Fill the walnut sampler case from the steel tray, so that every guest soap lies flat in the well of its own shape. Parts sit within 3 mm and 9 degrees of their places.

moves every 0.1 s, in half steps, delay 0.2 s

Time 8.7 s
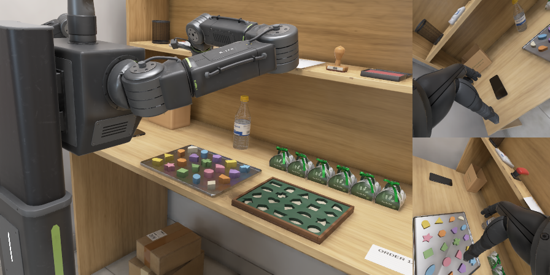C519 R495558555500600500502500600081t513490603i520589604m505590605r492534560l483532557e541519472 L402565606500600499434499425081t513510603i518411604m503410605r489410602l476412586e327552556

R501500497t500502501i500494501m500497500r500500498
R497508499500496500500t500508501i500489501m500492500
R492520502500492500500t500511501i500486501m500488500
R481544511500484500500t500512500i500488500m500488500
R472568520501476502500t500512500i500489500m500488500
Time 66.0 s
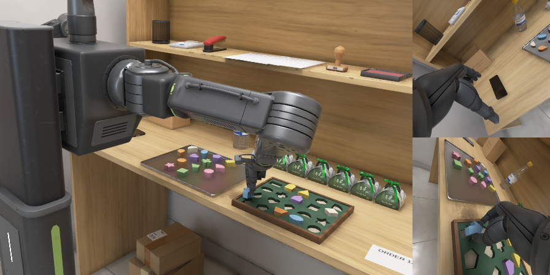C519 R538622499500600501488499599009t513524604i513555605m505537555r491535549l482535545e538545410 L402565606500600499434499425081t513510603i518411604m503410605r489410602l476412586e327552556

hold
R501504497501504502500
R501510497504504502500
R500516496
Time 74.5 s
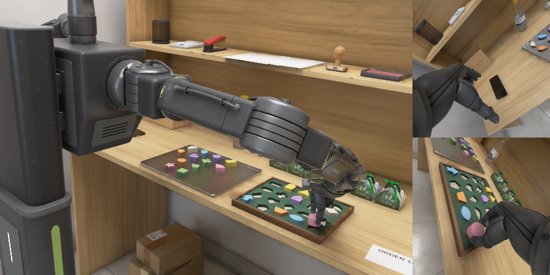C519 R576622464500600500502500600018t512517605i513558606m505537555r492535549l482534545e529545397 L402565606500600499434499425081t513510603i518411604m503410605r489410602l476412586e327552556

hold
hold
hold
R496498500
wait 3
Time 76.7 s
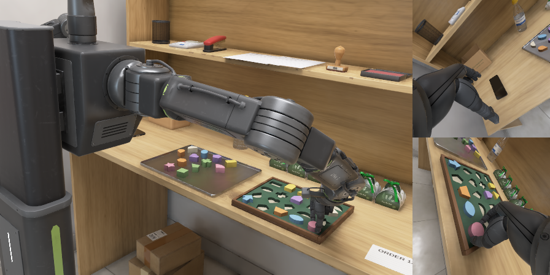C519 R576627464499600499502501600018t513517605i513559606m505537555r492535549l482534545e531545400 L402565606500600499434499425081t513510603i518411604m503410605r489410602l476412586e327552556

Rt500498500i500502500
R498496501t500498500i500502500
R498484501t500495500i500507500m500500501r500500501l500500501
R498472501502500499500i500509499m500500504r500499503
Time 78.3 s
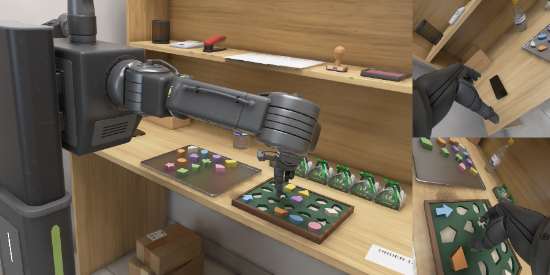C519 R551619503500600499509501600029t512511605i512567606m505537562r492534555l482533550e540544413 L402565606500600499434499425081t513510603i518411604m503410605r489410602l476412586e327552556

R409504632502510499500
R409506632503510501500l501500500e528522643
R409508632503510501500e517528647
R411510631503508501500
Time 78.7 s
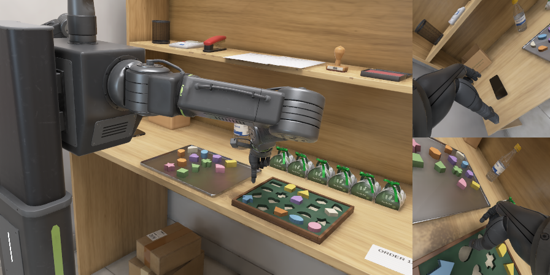C519 R538619523500600499513501599029t512511605i512567606m505537562r492534555l482533550e547547434 L402565606500600499434499425081t513510603i518411604m503410605r489410602l476412586e327552556

R414512625500508500500
R422514613500508500500
R441518586
R461520557502504499500
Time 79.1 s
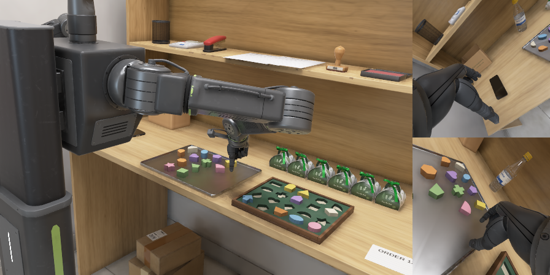C519 R523621547500600499518501598029t512511605i512567606m505537562r492534555l482533550e547552458 L402565606500600499434499425081t513510603i518411604m503410605r489410602l476412586e327552556

R481516527
R493510508502502499500
hold
hold
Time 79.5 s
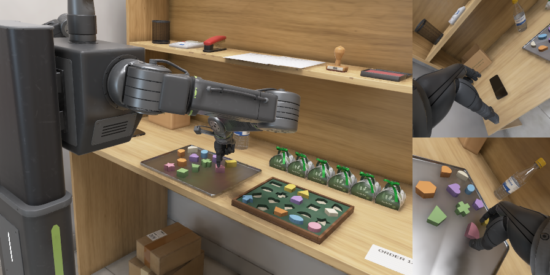C519 R517624554500600500520500598029t512511605i512567606m505537562r492534555l482533550e545556467 L402565606500600499434499425081t513510603i518411604m503410605r489410602l476412586e327552556

hold
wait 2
R502498496
hold
R502498496
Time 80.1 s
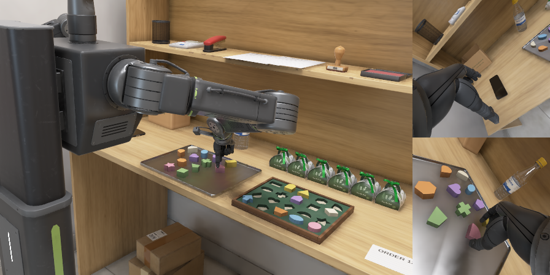C519 R517624554500600500520500598029t512511605i512567606m505537562r492534555l482533550e545556467 L402565606500600499434499425081t513510603i518411604m503410605r489410602l476412586e327552556

hold
hold
R501512497t500505500i500495500e498502505
R500524500500498500500e498504508
R500526500t500505500i500494500e497510506
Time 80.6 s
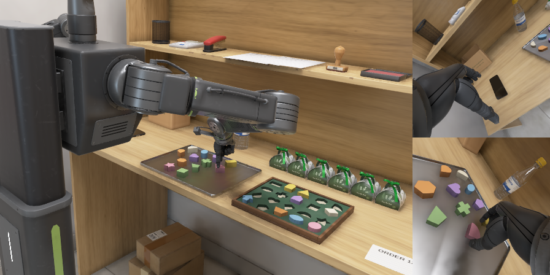C519 R518625554500600500520500598025t512513605i512565606m505537562r492534555l482533550e545556467 L402565606500600499434499425081t513510603i518411604m503410605r489410602l476412586e327552556

R499520498t500505500i500493500e498508504
Rt500505500i500493500
Rt500505500i500493500
Rt500506500i500493500
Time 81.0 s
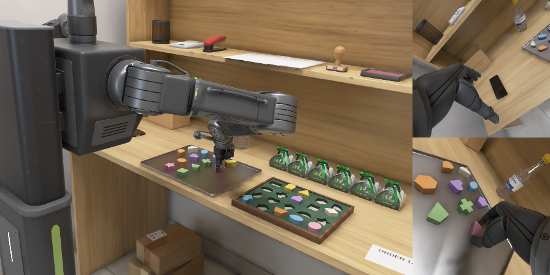C519 R518629554500600500519500598016t512518605i512557606m505537562r492534555l482533550e544558468 L402565606500600499434499425081t513510603i518411604m503410605r489410602l476412586e327552556

Rt501504499i501495499
Rt501508498i502491497m500500498r500500498l500500498
R502498499m500500497
R502484499t500511498i501490498r500500497l500500498
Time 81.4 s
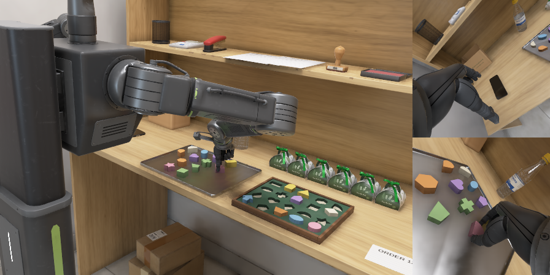C519 R518629554500600500519500598014t513519605i513555606m506537561r492534554l482533549e544558468 L402565606500600499434499425081t513510603i518411604m503410605r489410602l476412586e327552556

R502468496m500500497l500500498
R510456490500502500500
R523452480500506500500t501510498i501490497m500500497r500500498l500500498
R555458459500514500500
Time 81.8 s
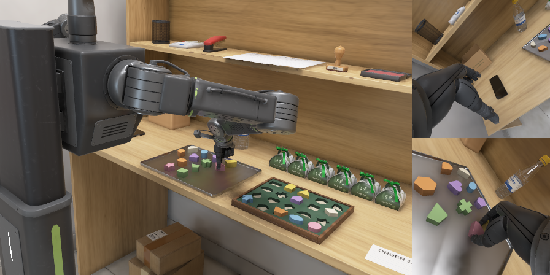C519 R518625554500600500520500598014t512520605i513556606m506537558r492534552l482533547e545556467 L402565606500600499434499425081t513510603i518411604m503410605r489410602l476412586e327552556

R588468436500522500500
R617478415500530500500m500500498r500501499l500501499e517474396
R631484403501534502500e511474386
R638490399500534500500e504476390
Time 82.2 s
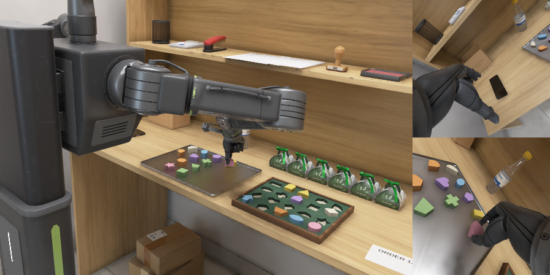C519 R533619544500600500532500595014t512520605i512555606m506537555r492534550l482534545e548552455 L402565606500600499434499425081t513510603i518411604m503410605r489410602l476412586e327552556

R640492398500536500500r500501499e497480394
R641496397499536498500e491486404
R641498397500536500500e487490413
R641500397500536500500e486490427
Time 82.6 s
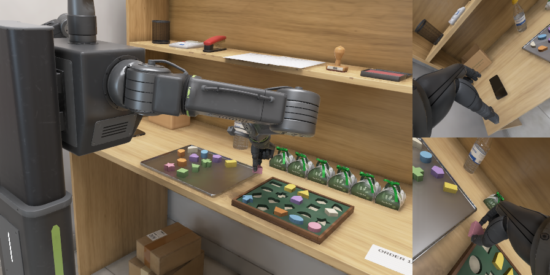C519 R553618529500600500548500588014t512520605i512555606m506537555r492535549l482534545e548548437 L402565606500600499434499425081t513510603i518411604m503410605r489410602l476412586e327552556

R641502397500536500500
R641504397499536498500
R640506398499536498500
R633508402499534498500
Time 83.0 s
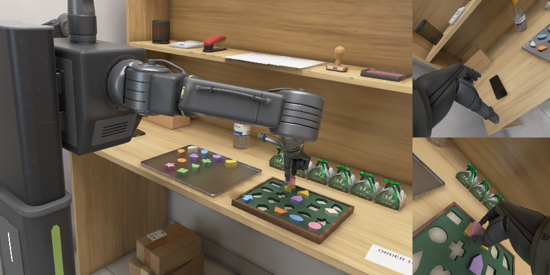C519 R576618512499600500565500576014t512520605i512555606m506537555r492535549l482534545e545547426 L402565606500600499434499425081t513510603i518411604m503410605r489410602l476412586e327552556

R622510410499530498500
R594516431499524498500
R564518455499516498500
R531514478
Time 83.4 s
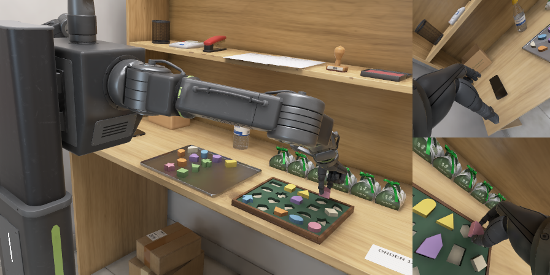C519 R598621496499600500578500562014t512520605i512555606m506537555r492535549l482534545e544547422 L402565606500600499434499425081t513510603i518411604m503410605r489410602l476412586e327552556

R513508490
hold
hold
hold
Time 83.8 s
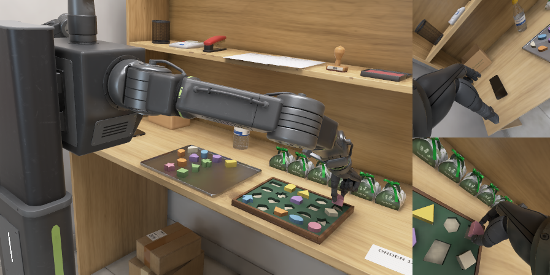C519 R601622494500600500580500560014t512520605i512555606m506537555r492535549l482534545e544548423 L402565606500600499434499425081t513510603i518411604m503410605r489410602l476412586e327552556

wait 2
R496498500
hold
R496498500
R498498501
hold
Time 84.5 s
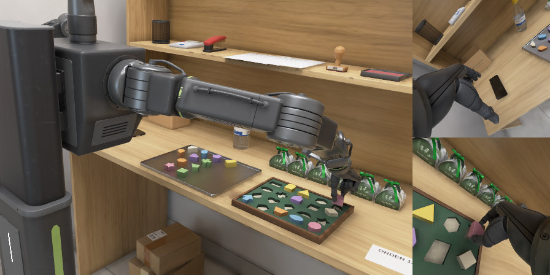C519 R601622494500600500580500561014t512520605i512555606m506537555r492535549l482534545e544548423 L402565606500600499434499425081t513510603i518411604m503410605r489410602l476412586e327552556

hold
hold
R501504497
R502508496503500501500
R502514496e501496506
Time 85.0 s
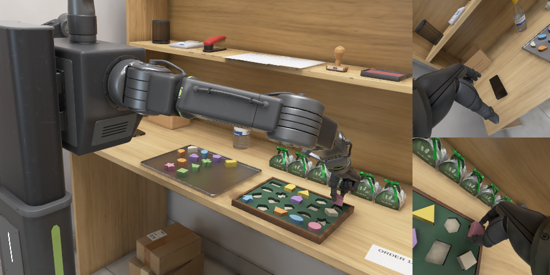C519 R601622494500600500580500560014t512520605i512555606m506537555r492535549l482534545e544548423 L402565606500600499434499425081t513510603i518411604m503410605r489410602l476412586e327552556

R501518497
R497520499
R497522499
hold
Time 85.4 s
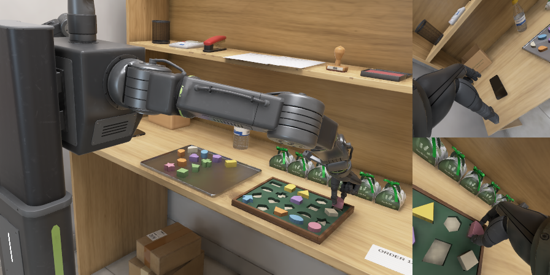C519 R601625494500600501580500561014t512520605i512555606m506537555r492535549l482534545e544548424 L402565606500600499434499425081t513510603i518411604m503410605r489410602l476412586e327552556

R499508498
hold
hold
hold
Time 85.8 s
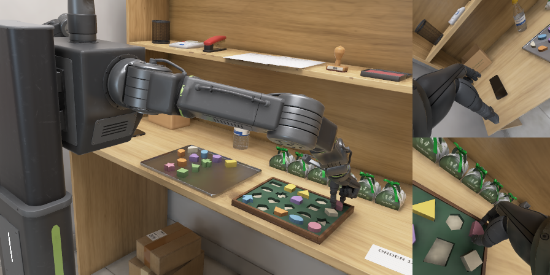C519 R601627494500600501580500560014t512520605i512555606m506537555r492535549l482534545e545549425 L402565606500600499434499425081t513510603i518411604m503410605r489410602l476412586e327552556

Rt500507499i501492499
R499500498t500502500i500497500
Rt500499500i500501500
Rt500499500
Rt500498499i500502499
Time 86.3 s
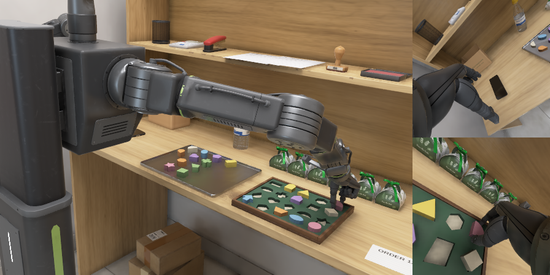C519 R601627494500600501580500560015t512519605i512556606m506537554r492535549l482534545e545549425 L402565606500600499434499425081t513510603i518411604m503410605r489410602l476412586e327552556

Rt500498500i500502500
R497486499t500495500i500507500m500500501r500500501l500500501
R497472502499500498500i500507500m500500504r500499503l500499503
R489460509499496498500t500498500m500500505r500499504
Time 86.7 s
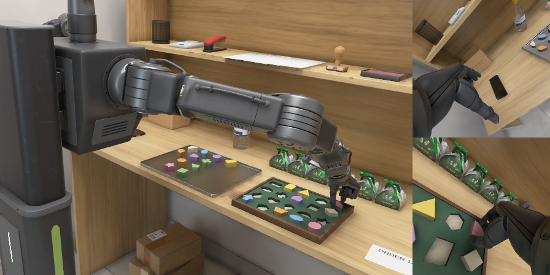C519 R601627494500600501580500561020t512516605i512560606m506537555r492535549l482534545e544549425 L402565606500600499434499425081t513510603i518411604m503410605r489410602l476412586e327552556

R477460520497490499500i500501500m500500505r500499504l500500502
R450464546500478500500t501501500m500500504l500500501
R424474573500464500500r500500502l501499502
R399482598500454500500
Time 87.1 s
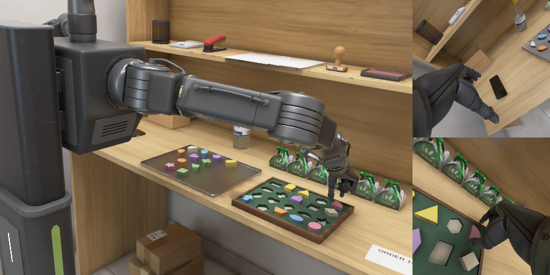C519 R598621497500600500577500564024t512514605i512564606m506537561r492534554l482534548e544547423 L402565606500600499434499425081t513510603i518411604m503410605r489410602l476412586e327552556

R384488612501446502500l500500501e513500543
R376492618501442502500l500500501e517500562
R373494620501440502500e516496569
R373498620500440500500
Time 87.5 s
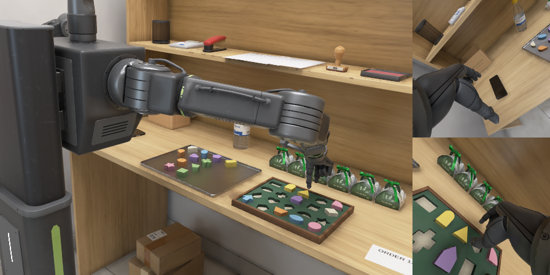C519 R578619517500600500552500585023t513514605i512564606m506537562r492534555l482533550e546547429 L402565606500600499434499425081t513510603i518411604m503410605r489410602l476412586e327552556

R373500620500442500500
R376502621501442502500
R376504621501442502500e501510612
R375508619501442502500e495508620
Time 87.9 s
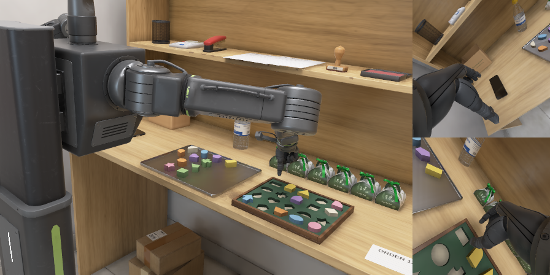C519 R560619535501600500525500597023t513514605i512564606m506537562r492534555l482533550e548547443 L402565606500600499434499425081t513510603i518411604m503410605r489410602l476412586e327552556

R375510619501442502500
R381514614501444502500
R391514603502450499500
R415520578502462499500
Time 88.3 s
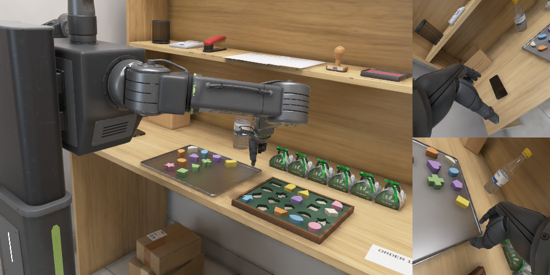C519 R538621557500600499488501599023t513514605i512564606m506537562r492534555l482533550e547549463 L402565606500600499434499425081t513510603i518411604m503410605r489410602l476412586e327552556

R444520550502474499500
R473518525i500500499
hold
hold
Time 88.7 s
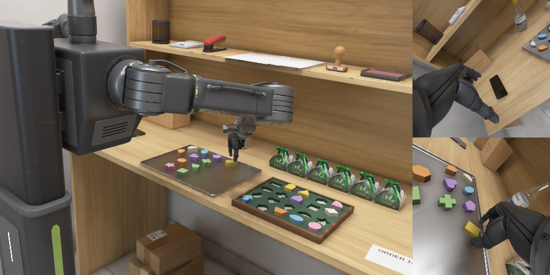C519 R529624566500600499474501597023t513514605i512564606m506537562r492534555l482533550e543554475 L402565606500600499434499425081t513510603i518411604m503410605r489410602l476412586e327552556

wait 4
R502498496
hold
hold
hold
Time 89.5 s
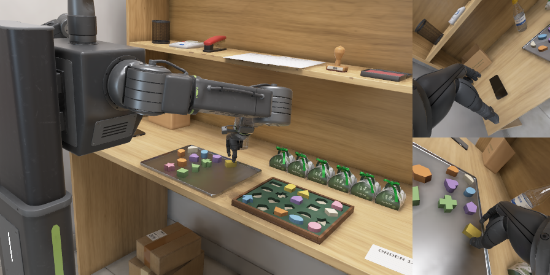C519 R529624566500600500474500596023t513514605i512564605m506537562r492534555l482533550e543554475 L402565606500600499434499425081t513510603i518411604m503410605r489410602l476412586e327552556

R500512496t500504499i500498500
R498522497501498502500t500506499i500496500
R498526497t500505500e495512507
R499518498t500504500i500496500
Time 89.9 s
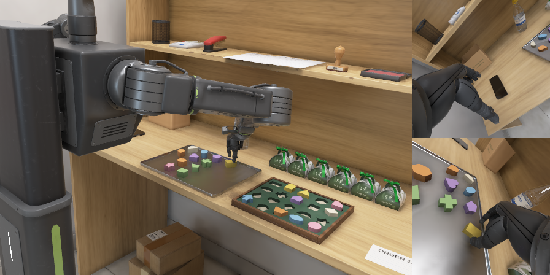C519 R529626566500600500474500596019t513517604i512562605m506537562r492534555l482533550e542555475 L402565606500600499434499425081t513510603i518411604m503410605r489410602l476412586e327552556

R501510497t500503500i500496500
Rt499504500i500496500
Ri500496500
Rt500504500i500496500
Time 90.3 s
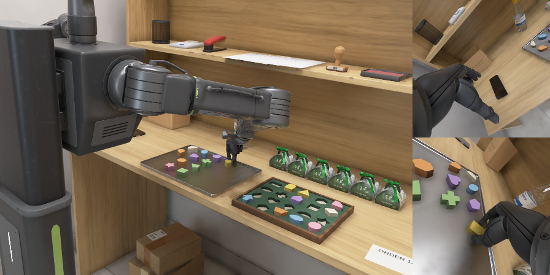C519 R529629566500600500473500596012t513522604i512558605m506537562r492534555l482533550e542556476 L402565606500600499434499425081t513510603i518411604m503410605r489410602l476412586e327552556

Rt500504500i500496500
R499496498t501500500i500499500
R499484498t501504499i501495499l500500499
R501468497500502500500t501506498i501494498m500500497r500500497l500500498
R507456489500506500500t500508498i501493498
